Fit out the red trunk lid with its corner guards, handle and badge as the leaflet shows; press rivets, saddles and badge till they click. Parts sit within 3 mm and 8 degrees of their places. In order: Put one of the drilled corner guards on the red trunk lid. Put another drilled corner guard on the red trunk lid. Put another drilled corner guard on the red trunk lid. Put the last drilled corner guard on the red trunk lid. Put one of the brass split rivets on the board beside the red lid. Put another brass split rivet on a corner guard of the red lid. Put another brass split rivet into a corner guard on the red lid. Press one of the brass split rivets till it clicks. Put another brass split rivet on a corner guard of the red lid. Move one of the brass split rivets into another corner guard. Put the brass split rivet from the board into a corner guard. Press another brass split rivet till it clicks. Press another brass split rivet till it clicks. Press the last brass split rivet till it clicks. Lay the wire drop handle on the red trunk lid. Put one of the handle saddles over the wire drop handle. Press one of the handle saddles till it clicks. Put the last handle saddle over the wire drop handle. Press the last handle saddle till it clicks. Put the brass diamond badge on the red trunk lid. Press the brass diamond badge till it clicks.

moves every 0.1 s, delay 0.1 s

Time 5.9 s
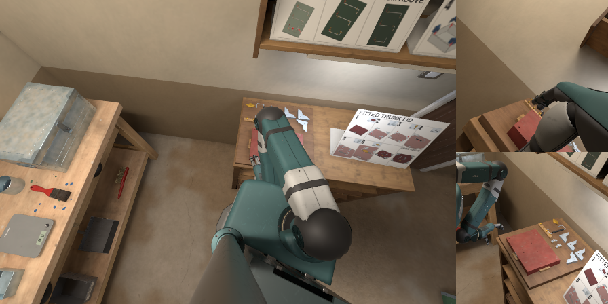C569 R529726311487588546485453587096t515488623i521606624m504606625e530630324

hold
Rm500498500
Ri498500500m500481499
Ri496500500m500456485
Ri495500500m501444462
Rm502458456
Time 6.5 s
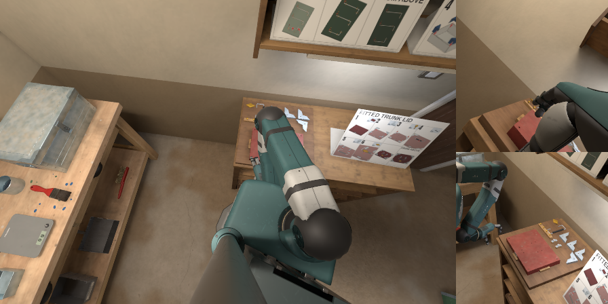C569 R529726311487588546485453587086t515488623i518605624m504574618e530630324

Ri498500500m502481468
hold
Rm501498493
Rt500501500i499499500m500500495
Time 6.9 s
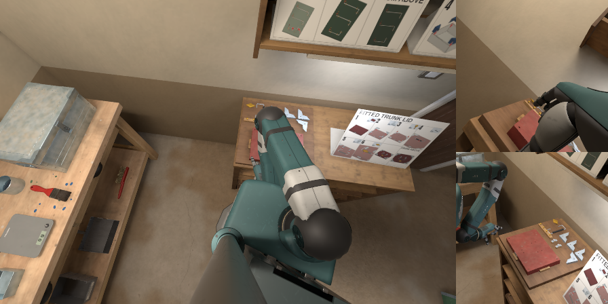C569 R529726311487588546485453587071t515488623i516605624m506544579e530630324

R513501508492506499500t500511501i499489501
R533502519481514497500t500514501
R551499523473520497500t500514499i500485496
R561494519471522499500t500511493i500487489
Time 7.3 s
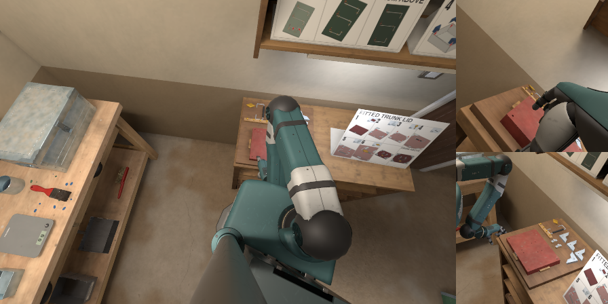C569 R541727317496597526500474597052t515501624i515592624m506544574e545612328

R565488511472523501500t500513486i501486483
R568482504473524504500t500511485i501489487
R570475495475524506500t501512488i501490493
R572469488477524507500t500505496i500501500
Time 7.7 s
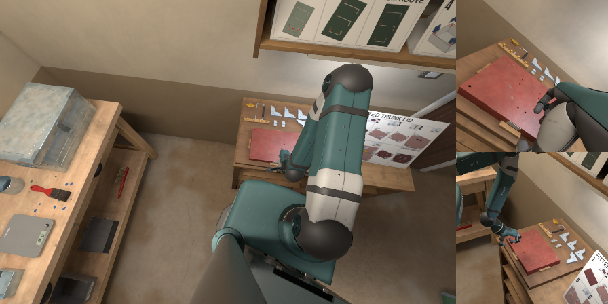C569 R568720318493599488534513593028t516516609i516575608m506544574e572579318

R571466481481523508500t501506497i501496499m500500498
R568463474484523508500t501504499i501496499m500499500
R565462469487522508500t500501498i500496498m500500499
R563461465490522507500t500502499i500496499m500500498
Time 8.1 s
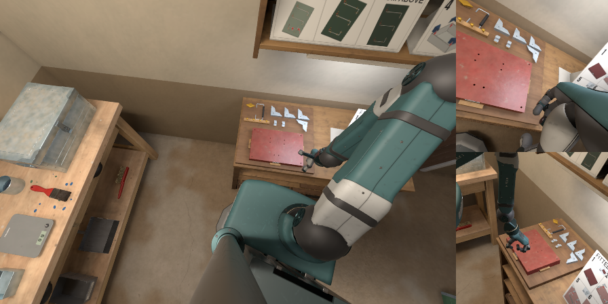C569 R591707310477593472557537574021t517521606i517572607m506543574e586562301

R561460460492521507500t500502500i500499500m500500501
R557460456494521506500t500499500i500499500m500500501
R554460453496521505500t500502500i500497500m500500499
R551461452497520504500t500501500i500501500m500500501
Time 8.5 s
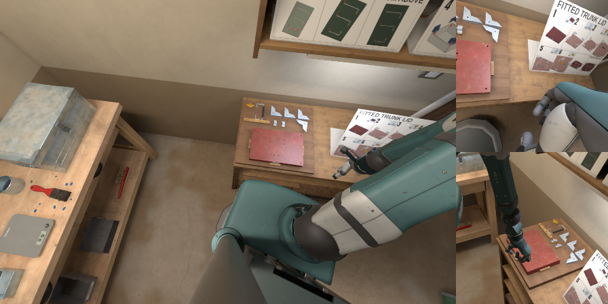C569 R614690294459587473572549549019t517522606i517570607m506543574e594548278

R538471463498514503500i500501501m500500501
R518486481499506502500
R505497495
R501500500500500500500
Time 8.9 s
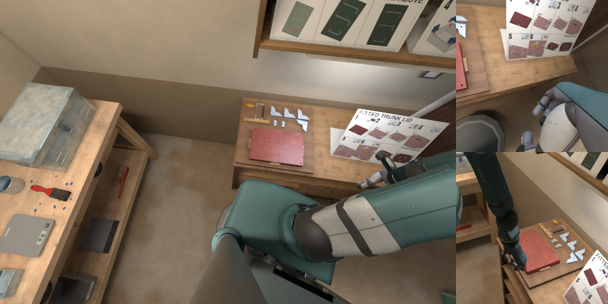C569 R626680282451585478577553535018t517524606i517570608m506543574e594542264

hold
B500500504
B501500513
B502500527
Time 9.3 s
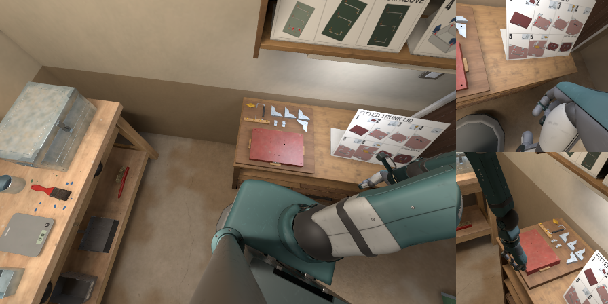C569 R626680282451585478577553535018t517524606i517570608m506543574e594542264

B503500541
R500500501 B504500552
B505500561
R499500501 B505500569
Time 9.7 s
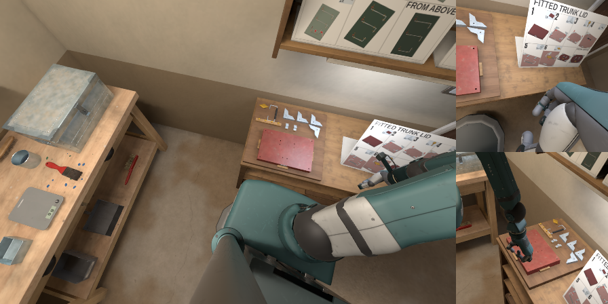C569 R627680282451585478577553535018t517524606i517570608m506544574e594542264

B505500574
B506500577
B506500577
B506500574
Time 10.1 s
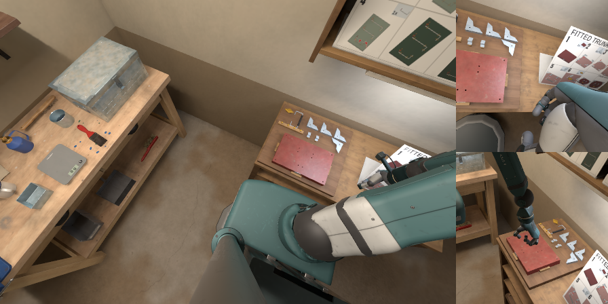C569 R626680282451585478577553535018t517524606i517570608m506544574e594542264

B505500569
B505500561
B504500552
B503500541
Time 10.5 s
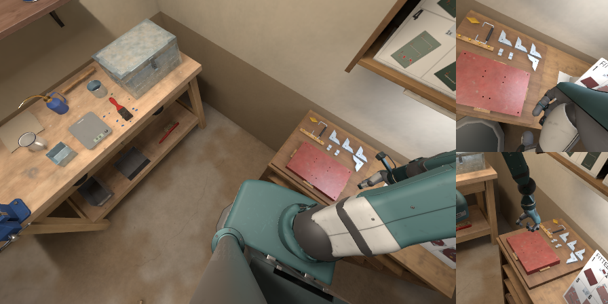C569 R626680282451585478577553535018t517524606i517570608m506544574e595542262

B502500529
R501500499 B501500515
R501500499
hold
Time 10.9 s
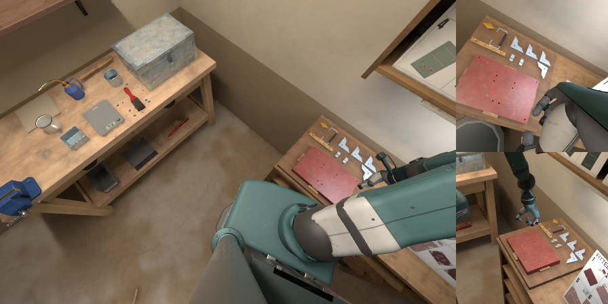C569 R627680282451585478577553535018t517524606i517570608m506544574e594542263

hold
hold
hold
R500502500
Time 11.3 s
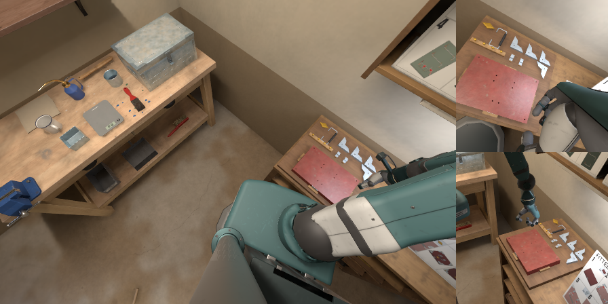C569 R627680282451585478577553535018t517524606i517570608m506544574e594542263

R500508500e500508500
R500515500e499516500
R500521500e500521500
R500526500e504524501
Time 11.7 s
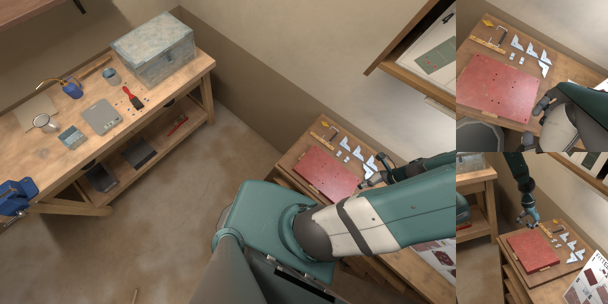C569 R627681282451585478577553535018t517524606i517570608m506544574e594542264

R500526500e503524502
R500522500e500522500
R500521500e499521500
R499522500e500522500
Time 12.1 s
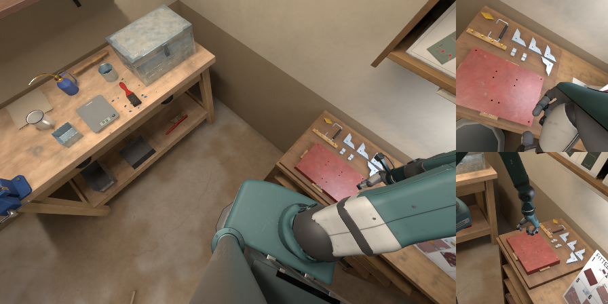C569 R626682282451585478577553535018t517524606i517570608m506544574e595542264

R500522500e500522500
R500521500e499521500
R500521500e500521500
R500518500e498519499
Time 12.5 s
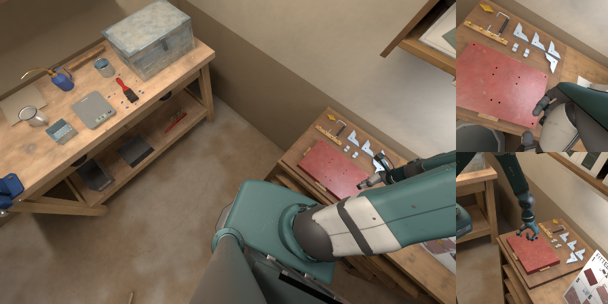C569 R626682282451585478577553535018t517524606i517570608m506544574e595542264

R500512500e495515498
R500505500
hold
hold
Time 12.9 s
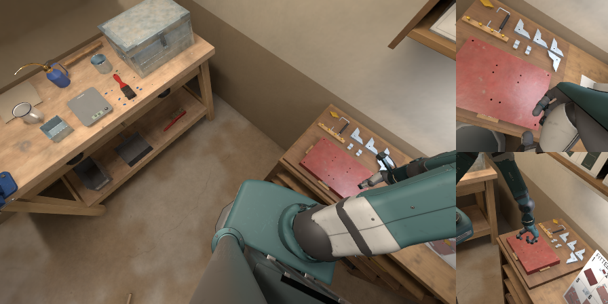C569 R627680282452585478577553535018t517524606i517570608m506544574e594542264

hold
hold
R524503513502496494500
R549508527504492489500
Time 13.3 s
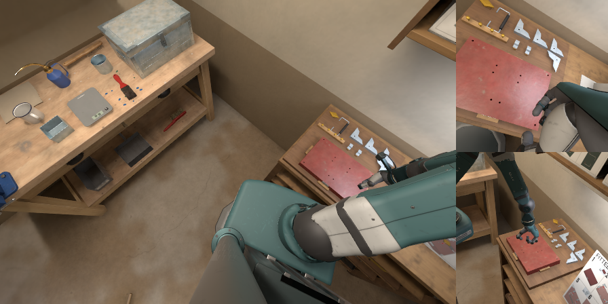C569 R631681285455587478578550537018t517524606i517570608m506543574e596543265

R559518532505491487500
R558527531505492486500
R556530530505492486500
R556531531504492486500
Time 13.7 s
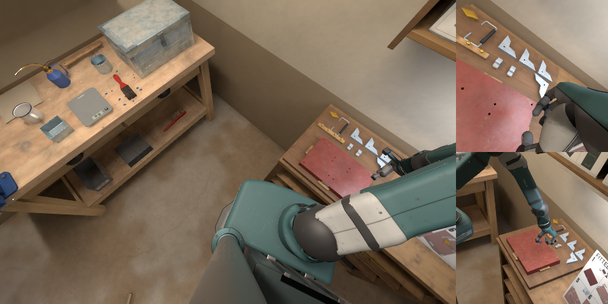C569 R656691298474594479580533550018t517524606i517570608m506544574e607556271

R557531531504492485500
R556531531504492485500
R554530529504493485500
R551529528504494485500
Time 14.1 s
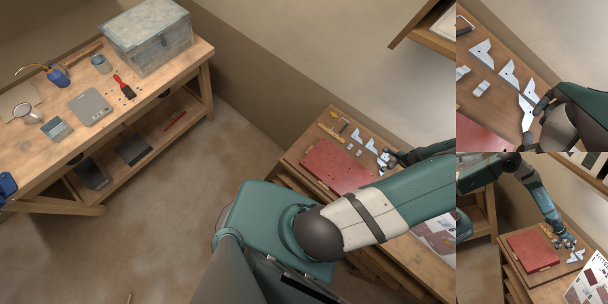C569 R680704311496598482579514560018t517524606i517570608m506544574e617575277

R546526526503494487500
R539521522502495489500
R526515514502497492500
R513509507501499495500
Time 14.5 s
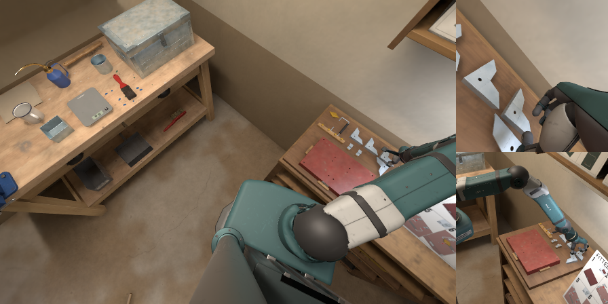C569 R697713320511598485576501565018t517524606i517570608m506544574e622592280

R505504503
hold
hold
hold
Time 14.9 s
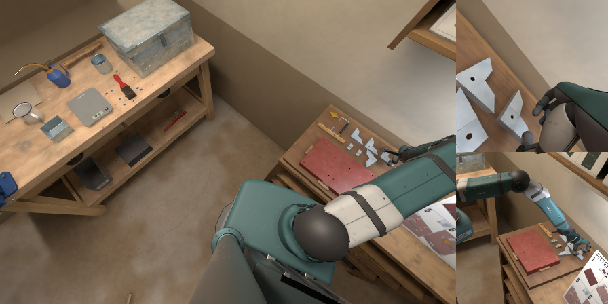C569 R698714321513598486575500566018t517524606i517570608m506544574e622594281

hold
R480488519503500502500
R460478539506500504500
R450483549507500505500
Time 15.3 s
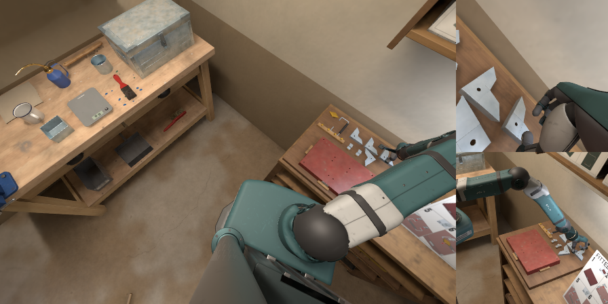C569 R690709329510599490575499566018t517524606i517570608m506544574e618588285

R450497549507500506500
R455509544506500506500
R462515537505500505500
R474514526503500503500
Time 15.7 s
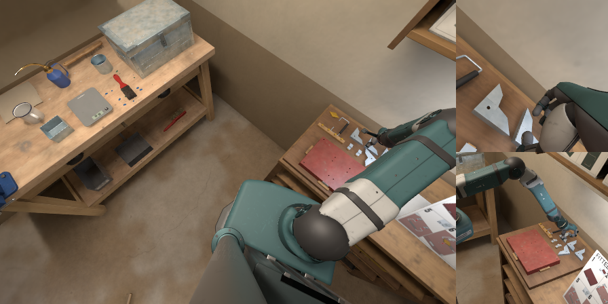C569 R673711345503600498576499565018t517524606i517570608m506544574e613586292

R486510515502500502500
R494505506
hold
hold
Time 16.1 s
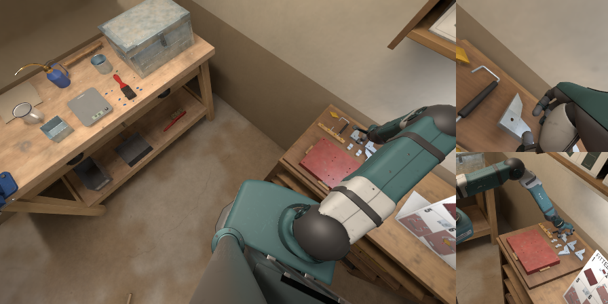C569 R667714351501600501576499565018t517524606i517570608m506544574e610589296

hold
R499506501
R499511500500499500500
R499512500
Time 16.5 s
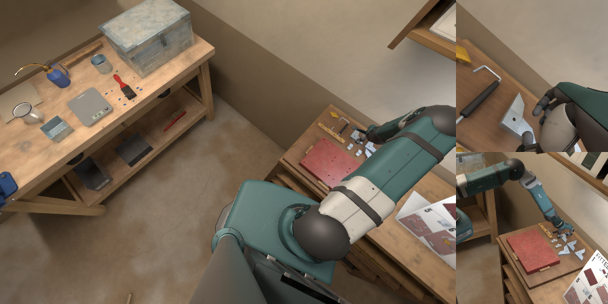C569 R667716351501600501576499565018t517524606i517570608m506544574e610589297

R500509500t501505501i501495500
R500505500500500500500
Rt501504500i501495500
Rt500502500i500495500
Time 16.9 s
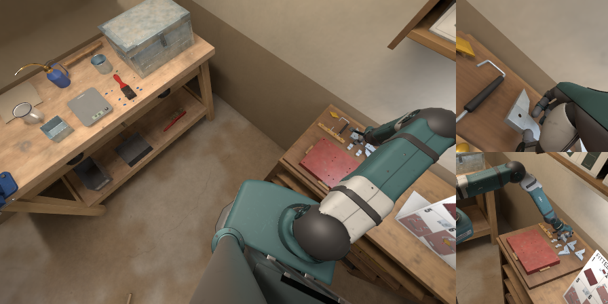C569 R667719351501600500575499566012t517528607i518566608m506544574e611593297

Ri500495500
Rt500499500i500499500
Rt500500499i500498499m500500499
Rt500503498i500497498m500500497
R499498500t500504498i501495497
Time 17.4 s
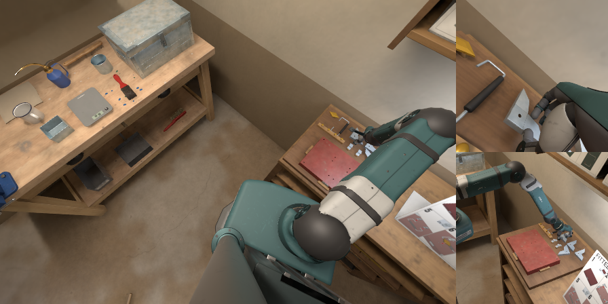C569 R667719351501600500575499566011t517527607i518563608m506543574e611593297

R496488498m500500497
R491477495t500505498i501492497m500500497
R477469488501501501500m500500497
R461468480502502502500m500500497
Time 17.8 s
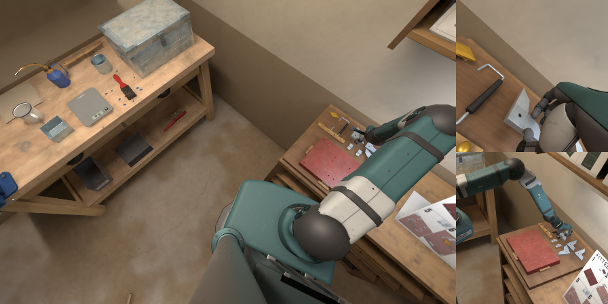C569 R665714350501600501575499566010t517528607i518564608m506544570e610587296

R447478474503502502500m500500497
R440492470503501503500
R437500468503501503500m500500497
R436501468503501503500
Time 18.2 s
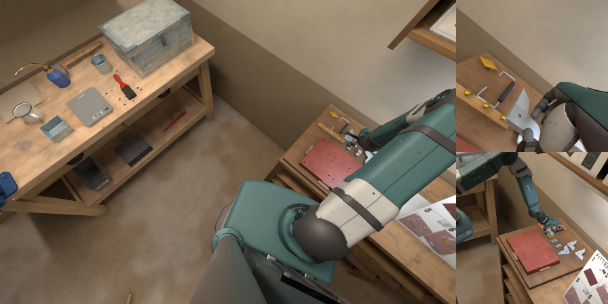C569 R645705339499600505577498564010t517528607i518563609m506544567e603571294

R436501468503500504500m500500497
R436501469502500504500
R438502470502499504500
R440504472503498503500m500501499
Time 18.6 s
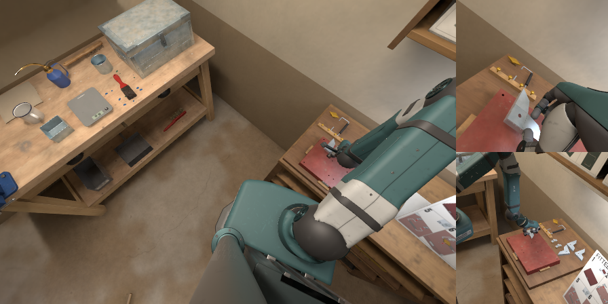C569 R618705325495599509577498563010t517528607i518563609m506544564e597565296

R447508475503498503500
R457511480502498503500
R472510487501498502500
R485507494
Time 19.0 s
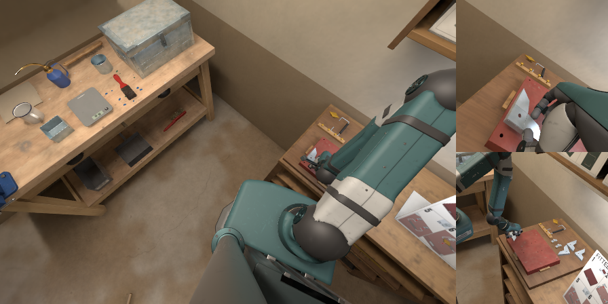C569 R596707314491599513576498565011t517528607i518563609m506545563e594571302

R494504498
R498501500
hold
hold
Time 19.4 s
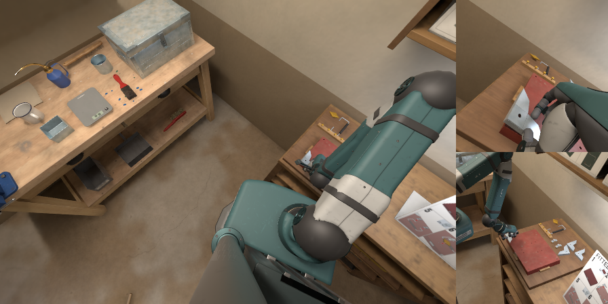C569 R592709313490599513575499566011t517528607i518563609m506545563e594574305

R499507500500500501500
R499513500
R499513500
R500510500
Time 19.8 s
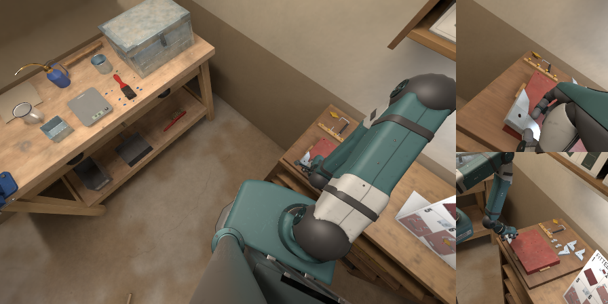C569 R592713313489599513575500566011t517528607i518563609m506545563e594578306

R502505499501501500500
R503502499
R504501500500501500500
R504501500
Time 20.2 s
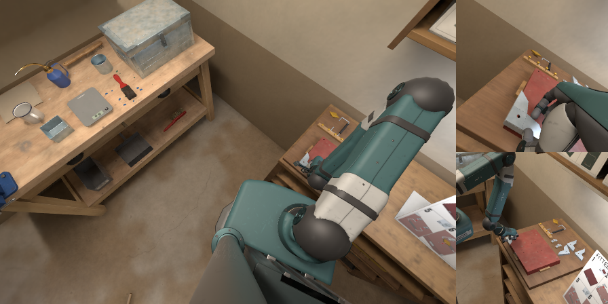C569 R593714312490599514576499565011t517528607i518563609m506545563e596580307

R503501500500501500500
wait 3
Rt500503499i501496499
Rt501500500i500499500
Rt500498500i500502500
Rt499495501i499505500
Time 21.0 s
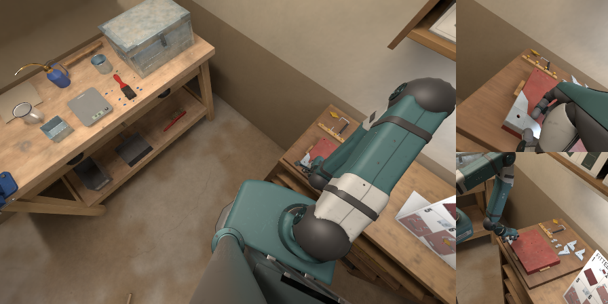C569 R593714312490599514577499564011t518528607i518563609m506545563e596580306

Rt499493501i499509500m500499503
Rt499497499i499509499m500499506
Ri499507499
Rm500500506
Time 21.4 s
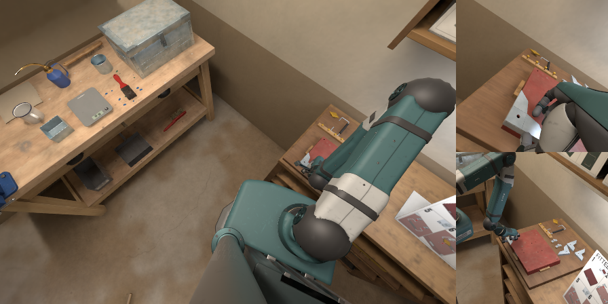C569 R593715312490599514577499564020t517522608i517570608m506544565e596580306

R506494501i500499500m500500506
R516484504499501499500i500497501
R532481508498502498500m500500503
R552486514497503497500i500498500
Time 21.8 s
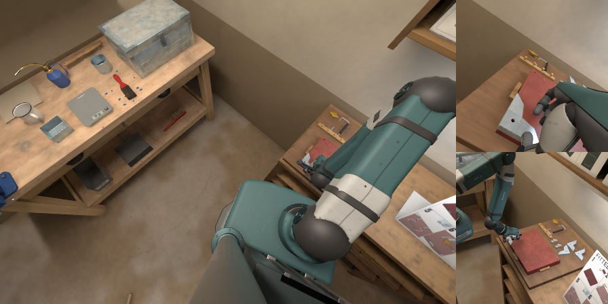C569 R597712313491599513577499564020t516523606i517572608m506543573e596576303

R565493517496503496500
R570497517495502496500
R570498517495501496500
R570498517495500496500
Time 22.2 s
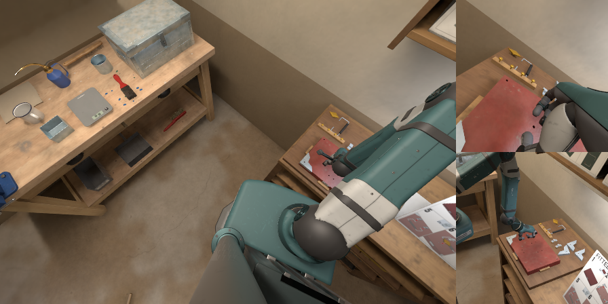C569 R625708321497600507580499561019t516523606i517570608m506543574e603569292

R570499517495499496500
R570500517495499496500
R569501516496498496500
R566503515496497496500
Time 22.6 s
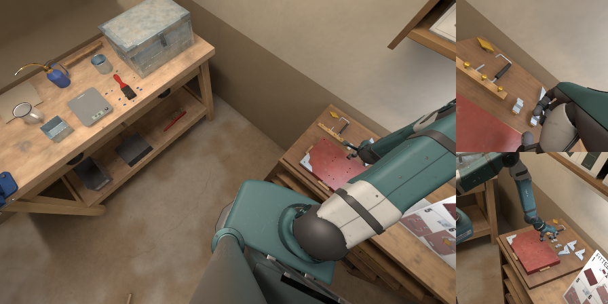C569 R651708328501600500579499562019t516523606i517570608m506543574e608572290

R559507514496497496500
R551513512497497497500
R537514509498498497500
R521511505499499498500
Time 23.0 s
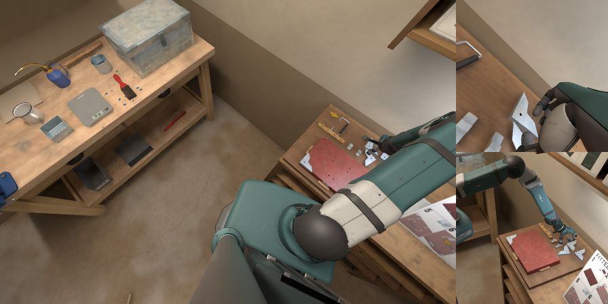C569 R679712335506600494576500565019t516523606i517570608m506543574e616588289

R508507502
hold
R500501500
hold
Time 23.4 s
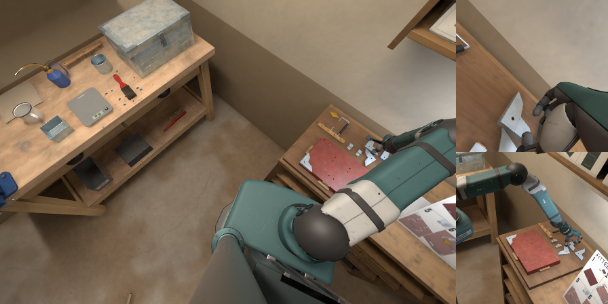C569 R683714336507600493576499565019t516523606i517570608m506543574e617590289

hold
R500506500500499500500
R500511499499499499500
R499512499
R499510500t501504500i501495500
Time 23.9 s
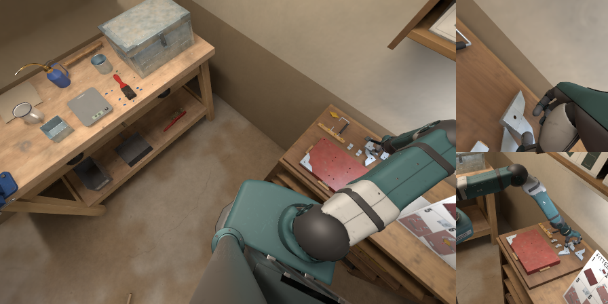C569 R683716336507599493575499566019t516523606i517570608m506543574e617592289

R500505500500500500500
Ri501495500
Rt500503500i500495500
Rt500502500i500495500
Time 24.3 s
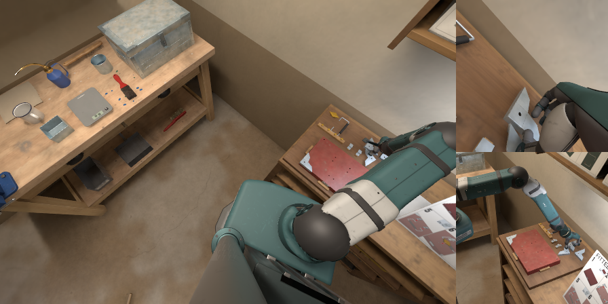C569 R683719336507599493575499566012t517527606i518565608m506543574e617594289

Rt500502500i500495500
Rt500499499i500499499
Rt500502498i500498498m500500499
Rt501504498i501496497m500500497
Ri501495498
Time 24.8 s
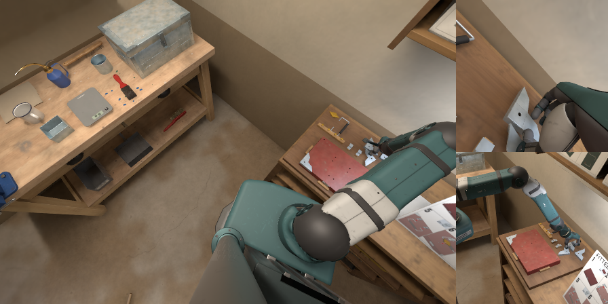C569 R683719336507599493575499566011t517528606i518563608m506543573e617594289

R500498500t500505498i501493497m500500497
R499487499501504503500m500500497
R498473497503509507500m500500497
R497458491506521516500m500500497
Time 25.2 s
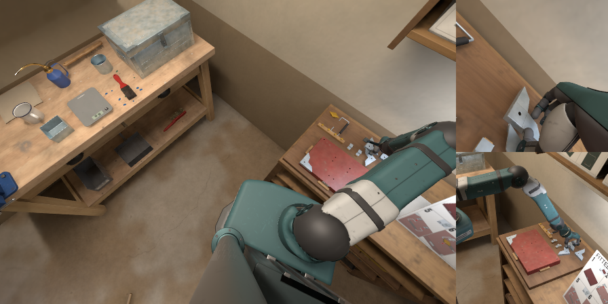C569 R682717335506600493576500565010t517529607i518564608m506543570e617593289

R494453486508533524500
R493464483508541527500m500500497
R494479482506544527500
R494492482503545526500m500500497
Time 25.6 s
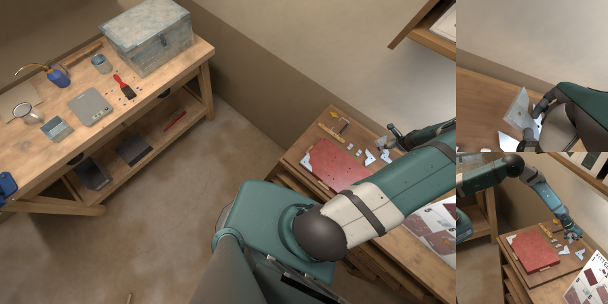C569 R679699330472595511595525521010t517529607i518564608m506544566e615577283

R494498482501546524500
R492501482499547522500
R491501483496546521500m500501499
R491500483493546519500
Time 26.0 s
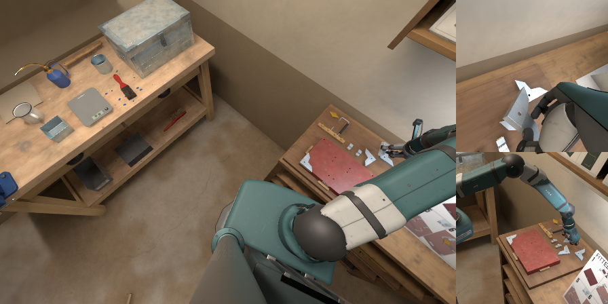C569 R675698325458584534579552467010t517529607i518564608m506544564e617578281

R491500483490546518500
R490500484488545516500
R489500486485544515500
R489502487482543513500
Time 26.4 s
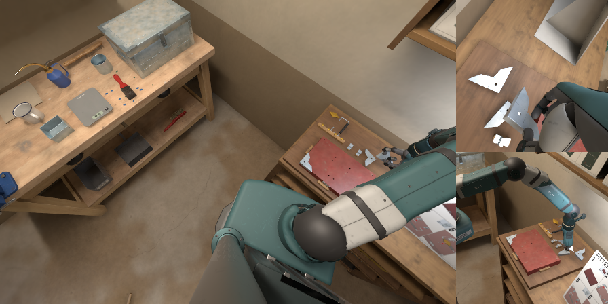C569 R672697318467580550525559423010t517529607i518564608m506544563e618581281

R489505487479542512500
R490510488477540510500
R491515488476538508500
R491521488474535506500
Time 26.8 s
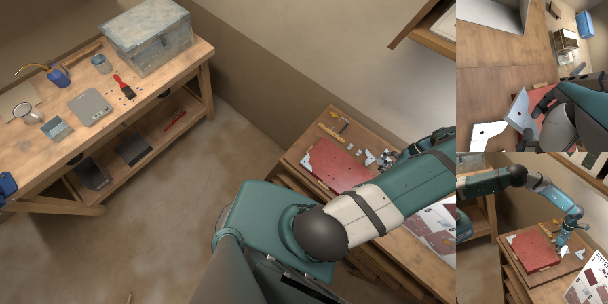C569 R668700311484591538457528414010t517529607i518564608m506544563e621594283

R492523489475531505500
R495519492481521504500
R497512495490511502500
R499506498496504500500
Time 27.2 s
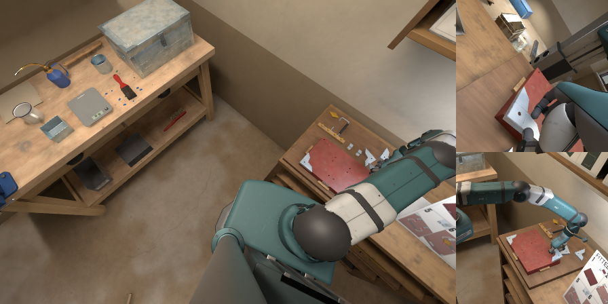C569 R665709306488598513426500433010t517529607i518564608m506544563e622612284

R500502499499501500500
hold
R500500500
R500501500
